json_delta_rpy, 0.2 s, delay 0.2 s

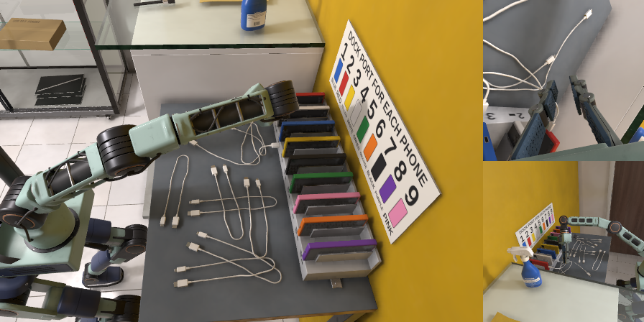R 602 232 118, -21 64 -74, -68 45 58, 25. Base. Camera 503 -477 802, 9 61 -79, 99 -10 4

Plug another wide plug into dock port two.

{"arm": {"position": {"x": -17.4, "y": -1.8, "z": -7.2}, "rotation": {"roll": -3.2, "pitch": -5.5, "yaw": 10.3}}}
